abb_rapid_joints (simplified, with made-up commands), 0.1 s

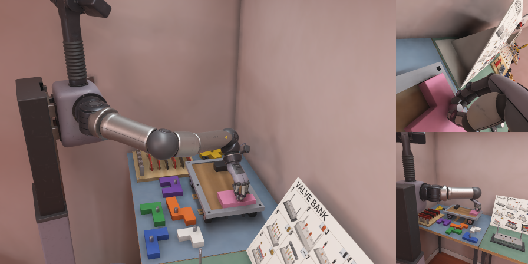R joints 87 63 79 88 -121 -94 114, 490 -394 104, -8 4 -100, 3 -100 -5, 8, tips 13 28 104, 19 48 105, 5 50 105, -8 36 47. Torso joints 816. Base. Camera -105 -1367 873, 37 83 -42, 91 -41 1
MoveAbsJ [86.7,63.4,78.7,87.8,-120.7,-93.8,114.0], v10, fine, tool0;
g_MoveTo 8.5;
Set_thumb [12.6,28.1,104.0];
Set_index [19.4,48.5,105.2];
Set_middle [4.9,49.8,105.3];
Set_ring [-8.3,35.9,46.6];
Set_torso [815.7];
Set_base [0.0,0.0,0.0];

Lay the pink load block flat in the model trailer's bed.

MoveAbsJ [87.1,63.6,78.8,88.1,-120.6,-94.2,113.8], v20, fine, tool0;
g_MoveTo 14.4;
Set_thumb [12.6,25.1,104.0];
Set_index [19.4,52.5,105.2];
Set_middle [4.9,53.8,105.3];
Set_ring [-8.2,35.5,46.9];
Set_base [-0.1,-0.1,0.0];
